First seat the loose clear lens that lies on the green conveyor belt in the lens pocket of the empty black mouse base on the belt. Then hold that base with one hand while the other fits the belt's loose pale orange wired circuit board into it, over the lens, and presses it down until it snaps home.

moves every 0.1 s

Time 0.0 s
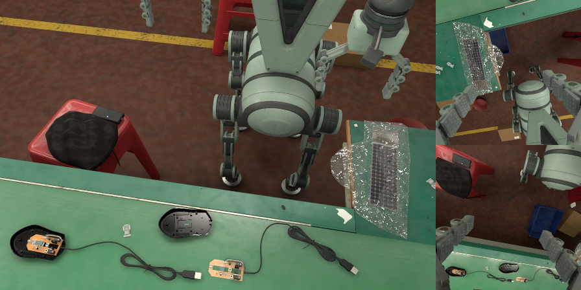C553 R478627435500600500599500484116e436571509 L567626382500600500401500516116e639578425

hold
R499500500
R497499498499503499500
R492497496497507498500
R486494494496512496500
R481493491494517494500
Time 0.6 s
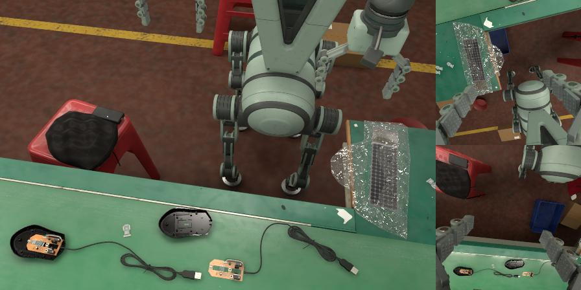C553 R475626433503600496596496474116e434574511 L567626382500600500401500516116e639578425

R476492489493521493500
R470492488493524491500
R464492487492528488500
R459494487492532486500
R456497487494534484500
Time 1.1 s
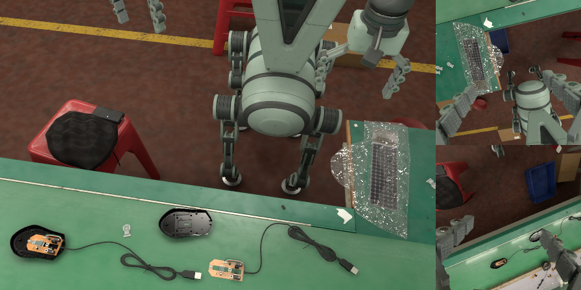C553 R457621427517596477569471434116e427588520 L567626382500600500401500516116e639578425

R453502486495536481500e487537513
R452508484496537478500e487543510
R452515483498537476500e487549502
R455523480500537474500e489551497
R461530475502536472500
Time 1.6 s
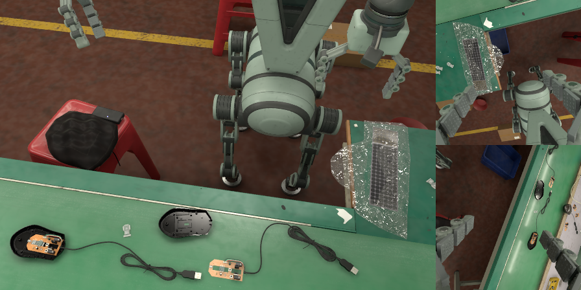C553 R431627418533582453493453412116e420613523 L567626382500600500401500516116e639578425

R468535470505534470500e494551482
R476541464508531471500e498549474
R485545459510528473500
R496546453511525475500
R504547450513521480500
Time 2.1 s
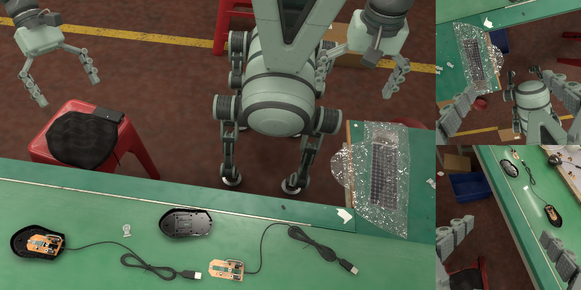C553 R420650397544569443429489431116e419640506 L567626382500600500401500516116e639578425

R513545448514518485500
R520540447514515490500
R525534448514512495500
R529528450513511500500
R530520453512509504500
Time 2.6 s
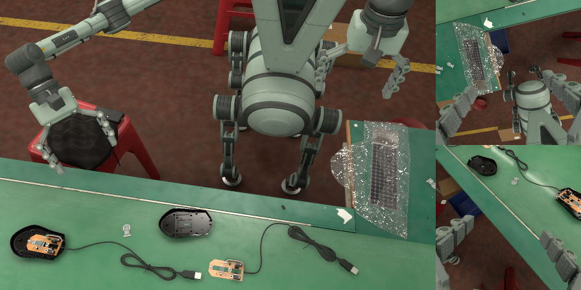C553 R431671369543576451414519453116e429650476 L567626382500600500401500516116e639578425

R530512457511508506500
R529505460510508508500
R526499465508507509500e523482462
R523493469505507510500
R520490474504507510500
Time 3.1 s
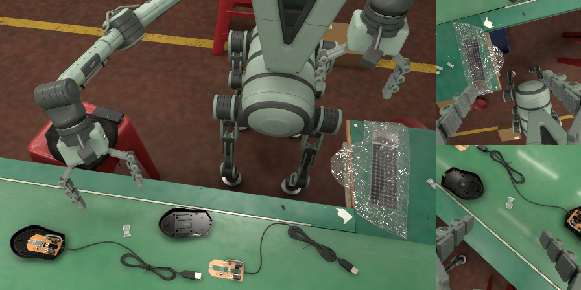C553 R446673348526588461406514469116e442642452 L567626382500600500401500516116e639578425

R517488478503506509500
R513488482502505509500
R510489486501504507500
R508491490500503505500
R504493494500502504500
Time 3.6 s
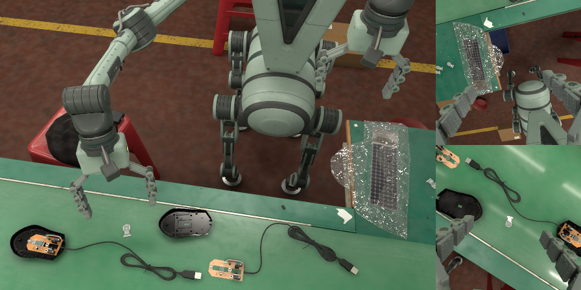C553 R453667338510593463402502478116e452635442 L567626382500600500401500516116e639578425

R502497497
hold
hold
R500502499500500500460
R500504498500500500460
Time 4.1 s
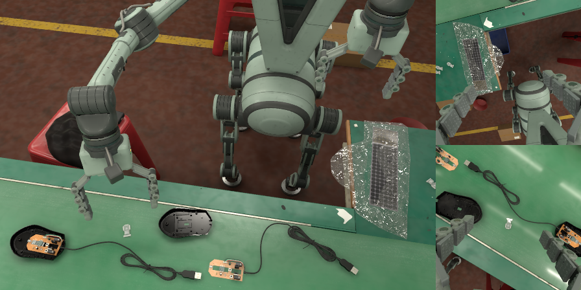C553 R453667337508593464402500479116e453634441 L567626382500600500401500516116e639578425

R500507497500500500460
R500509496
R499511495500500500460
R499513495500500500460
R499513495500500500460
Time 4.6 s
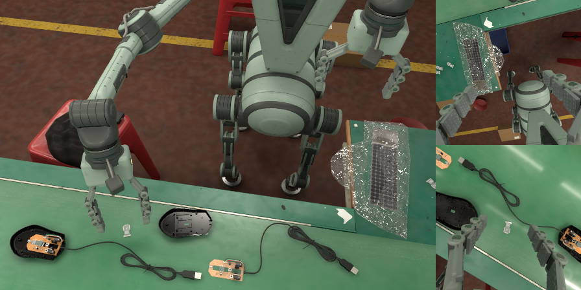C553 R453673335508593464402500479076e455635440 L567626382500600500401500516116e639578425

R499513496500500500460
R500511497499500500460
R500510499499500500460
R500507500500500500460
R500505500
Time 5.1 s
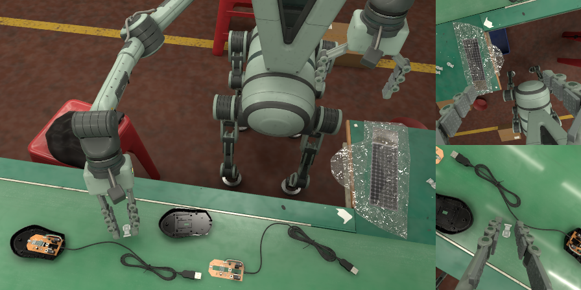C553 R453678334508593464402500479018e456637439 L567626382500600500401500516116e639578425

hold
hold
hold
R499502500
R499504500
R499505500500499500500
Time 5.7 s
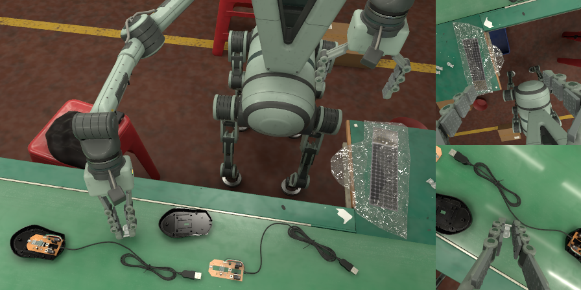C553 R453679334508593463402500479014e456638440 L567626382500600500401500516116e639578425

R499504499
R500503500
R500503500
hold
hold
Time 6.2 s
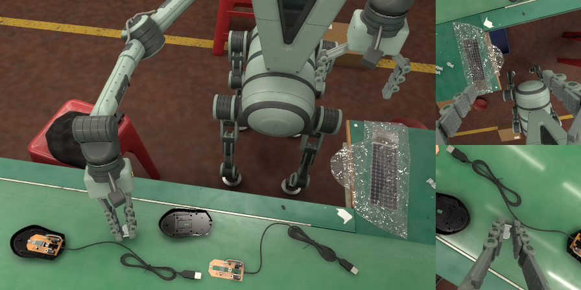C553 R452681334509593464402500478014e456638440 L567626382500600500401500516116e639578425

R501500500500500500493
hold
hold
hold
hold
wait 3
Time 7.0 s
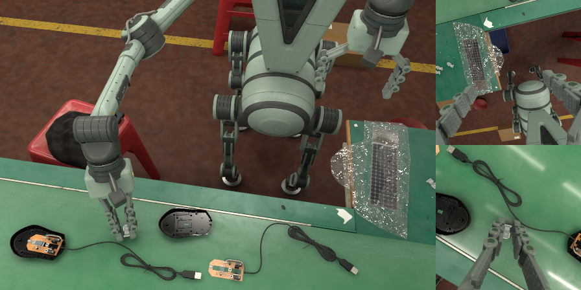C553 R453681334509593463402500478014e456638440 L567626382500600500401500516116e639578425

hold
hold
hold
hold
R500500500500503500500
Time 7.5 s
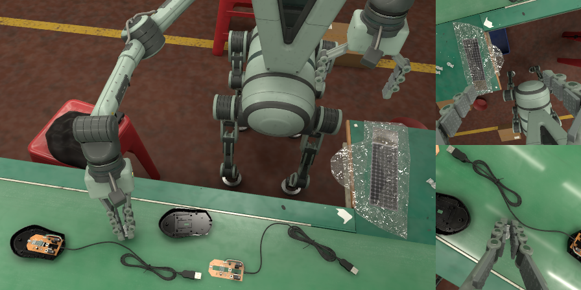C553 R453681334509593463402500478006e456638440 L567626382500600500401500516116e639578425

R499500500500507500500
R499499500500512500496
R499499500500515500500
R499499500500517500500
R498499501500518500508
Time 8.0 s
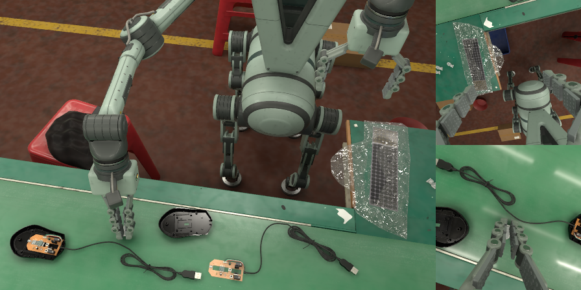C553 R452680334500593462400500501006e455639440 L567626382500600500401500516116e639578425

R499499501500518500500
R499500500500518500500
R499500500500519500500
R499500500500519500500
R499500501500518500500
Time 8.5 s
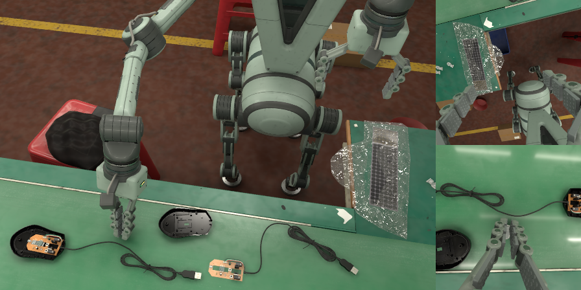C553 R452680334487593465407501536006e457639439 L567626382500600500401500516116e639578425

R499500501500518500500
R499500501500518500500
R499500500500518500500
R499500500500518500500
R499500501501518500500
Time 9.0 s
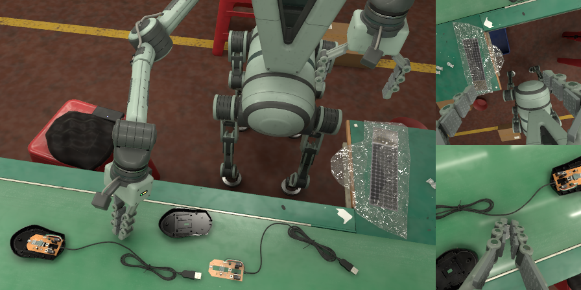C553 R451680334476593471425501566007e462638436 L567626382500600500401500516116e639578425

R499501501500517501500
R500501501500515501500
R499501501500512500500
R500500500500508500510
R499500500500504500508
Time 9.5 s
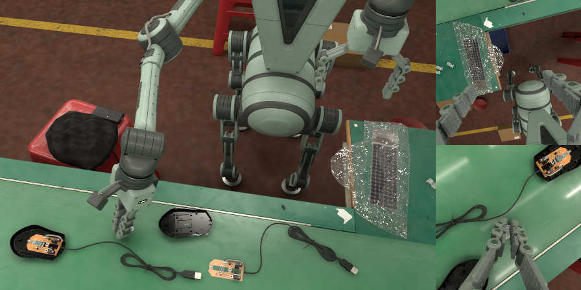C553 R450681335469593479444501583007e468635432 L567626382500600500401500516116e639578425

hold
hold
R500499500
R500495500500498500500
R500491500500495500500
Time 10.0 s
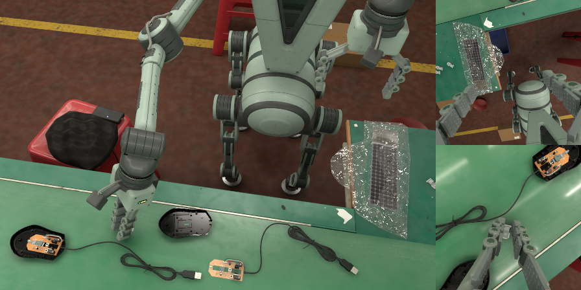C553 R450680335470593479444501583015e468635432 L567626382500600500401500516116e639578425

R500493500500491500500
R501497499499486500500
R500501500499484500500
R500501500499483500500
R500500499499482500500
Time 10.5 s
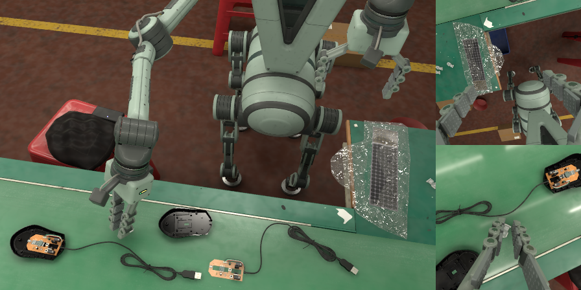C553 R451678335476592470425501566015e460637436 L567626382500600500401500516116e639578425

R500500500499482500500
R500500500499482500500
R500500500499482500500
R500500499499482500500
R501500499499482500500
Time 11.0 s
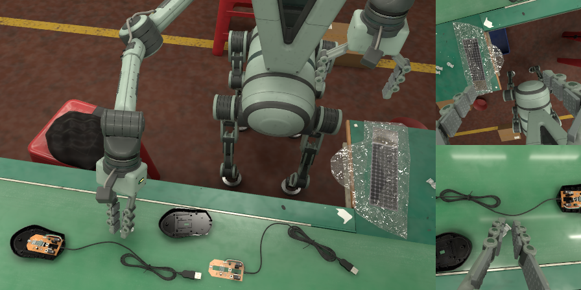C553 R451678334487592462407502536015e454639441 L567626382500600500401500516116e639578425

R500500500499482500500
R500500501499482500500
R500500500499483500500
R500500500499483500500
R500500500500482500500
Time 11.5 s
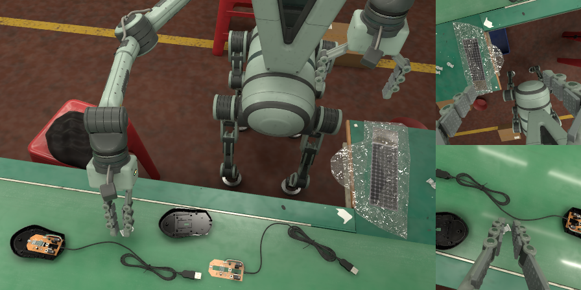C553 R451678335500591458400502503015e451640444 L567626382500600500401500516116e639578425

R500500500499482500500
R501499500499482500500
R501500500499482500500
R501500500499482500500
R500500500499483501500
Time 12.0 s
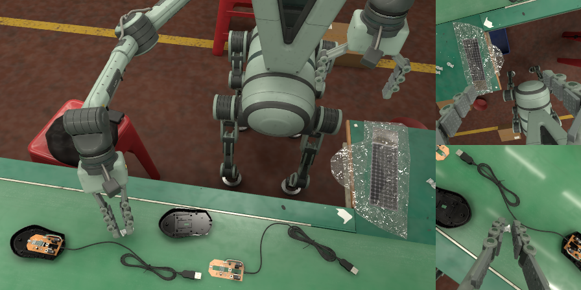C553 R451678335515590459405501468015e452638443 L567626382500600500401500516116e639578425

R500500500499485501500
R501500501500486500500
R500500501500488500500
R500499500499491500500
R500500500
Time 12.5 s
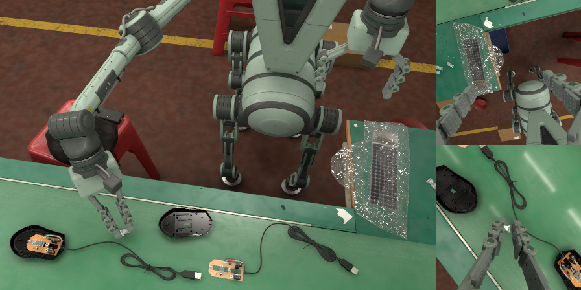C553 R451678335524590463416500446015e455635440 L567626382500600500401500516116e639578425

hold
hold
hold
R500503500
R499506500
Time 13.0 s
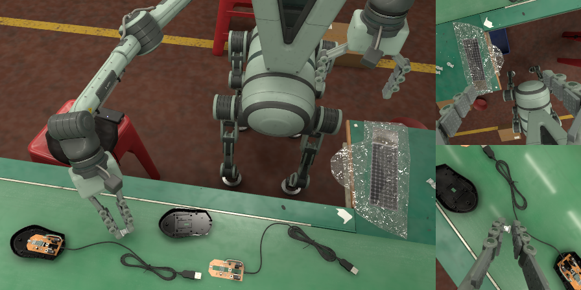C553 R451679335524590463416500446015e455635440 L567626382500600500401500516116e639578425

R499506501
R500505501
R500504500
R500504499
hold
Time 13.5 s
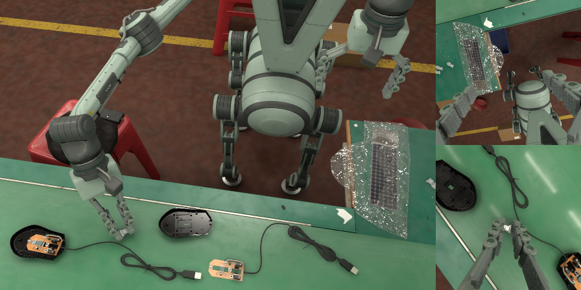C553 R451681335524590463416500446015e455636440 L567626382500600500401500516116e639578425

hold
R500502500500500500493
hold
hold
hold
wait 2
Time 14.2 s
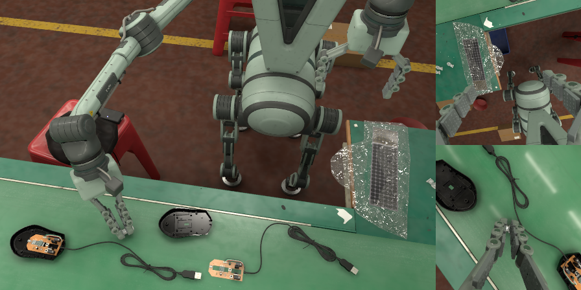C553 R451681335524590463416500446007e455637440 L567626382500600500401500516116e639578425

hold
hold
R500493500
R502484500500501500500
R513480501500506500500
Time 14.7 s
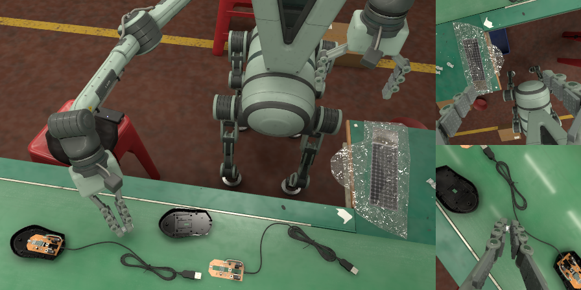C553 R452676335524590462415500447008e455635440 L567626382500600500401500516116e639578425

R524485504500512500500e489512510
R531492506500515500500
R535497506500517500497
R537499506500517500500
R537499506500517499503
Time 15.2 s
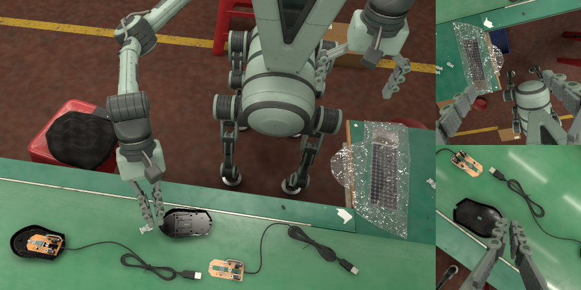C553 R471673338511589456403499475005e450642445 L567626382500600500401500516116e639578425

R534500506500517499500
R529501505501514499504
R516501502501508499500
hold
R500500500
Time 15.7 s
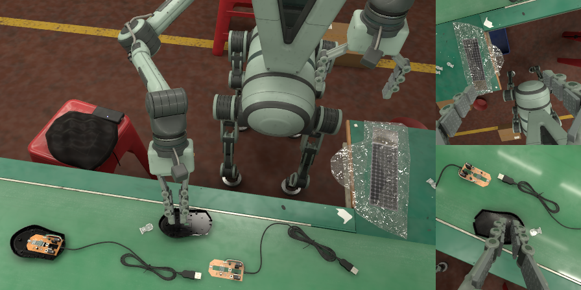C553 R480673340504590456400500492010e452644444 L567626382500600500401500516116e639578425

hold
R500500500500500500507
R496500499501498500500
R491500498502494501500
R485499497503490501500
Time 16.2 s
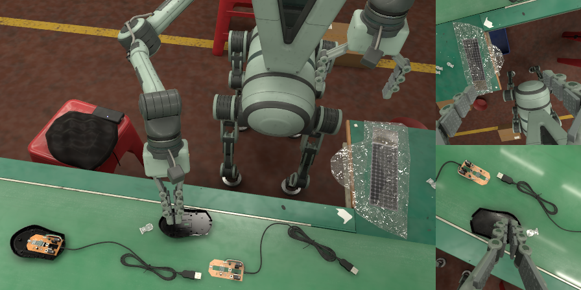C553 R478673339506591458401500486005e452643443 L567626382500600500401500516116e639578425

R480500496504486501500
R476501494505484502500
R476501494506484502500
R477502495505484502500
R478504495504485502500
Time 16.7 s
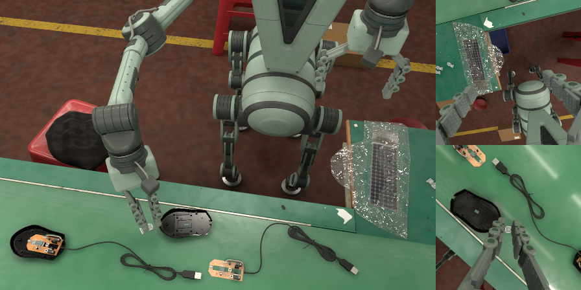C553 R465674336515594470410500457014e457635438 L567626382500600500401500516116e639578425

R485509497503490502500
R493513499
R498510499500499501500
R499504500
hold
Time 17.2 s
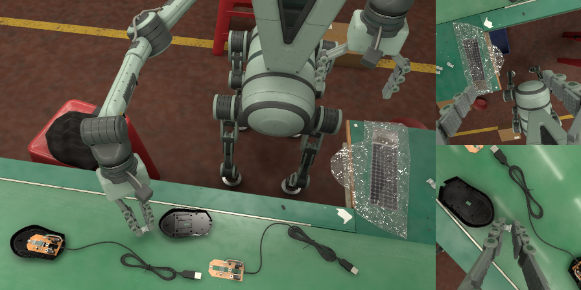C553 R462678336515595473413500451014e461633436 L567626382500600500401500516116e639578425

hold
R499503500
R499505500
R499505500
R499504499
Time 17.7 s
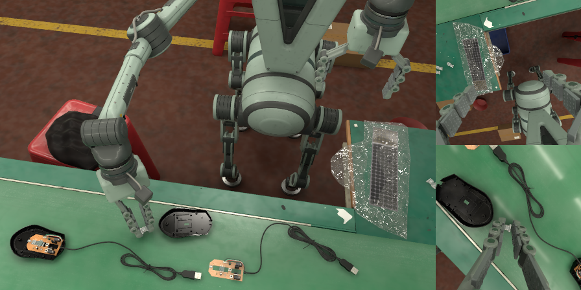C553 R462680336515595473413500451014e461634436 L567626382500600500401500516116e639578425

R499504499
R500503500
R500502501
R500501500
hold
R500501500500500500494
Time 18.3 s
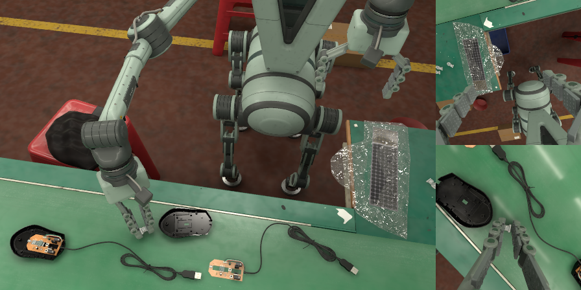C553 R462681336515595473413500451014e461635436 L567626382500600500401500516116e639578425

hold
hold
hold
hold
hold
